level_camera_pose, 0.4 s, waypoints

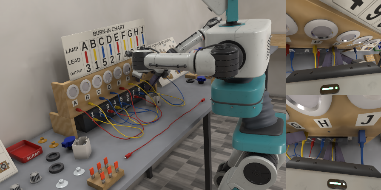R -29 550 1579, -63 77 11, 56 34 75, 11. L -74 463 1517, -17 67 72, 50 -58 65, 11. Base. Camera 1393, -4 35 94, 99 11 0
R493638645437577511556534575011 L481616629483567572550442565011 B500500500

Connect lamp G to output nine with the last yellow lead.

R493638645438577511556534575026 L482616629483567572549443565026
